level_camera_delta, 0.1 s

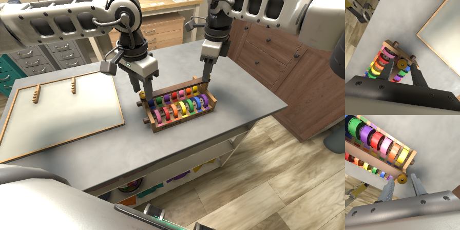R 121 304 421, 0 100 0, 38 0 93, 45. L -91 305 328, 0 100 0, -76 0 66, 45. Base. Head 18 52. Camera 430, 0 79 62, 100 0 0

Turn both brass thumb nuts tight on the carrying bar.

R505475497500500500500 L498475494500500500500 B500500500 E500500
